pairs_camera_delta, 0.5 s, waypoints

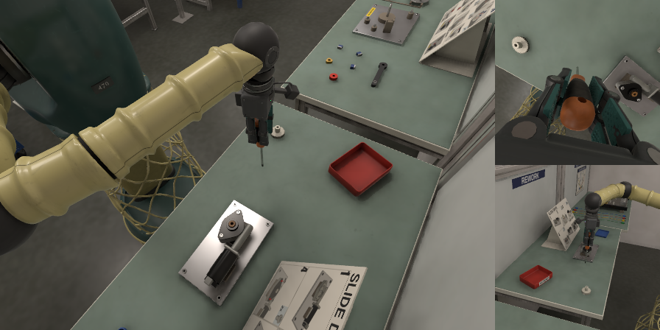R 33 -82 696, 7 57 82, -28 80 -53, 30. Camera 746, -8 -56 -83

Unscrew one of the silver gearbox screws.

position x=-36 y=+49 z=-75 rotation rx=+4.2 ry=+30.8 rz=+45.1 grip=-9
